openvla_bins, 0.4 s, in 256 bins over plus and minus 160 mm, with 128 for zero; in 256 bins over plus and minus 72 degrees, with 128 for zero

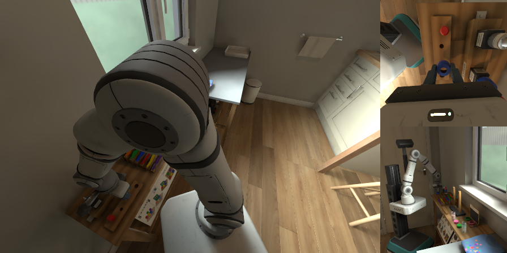R -279 283 529, 0 68 73, -96 -22 20, 33. Base. Camera 643, 0 -68 -73

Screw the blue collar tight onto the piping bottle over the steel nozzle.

91 98 83 128 100 98 0 128 128 128
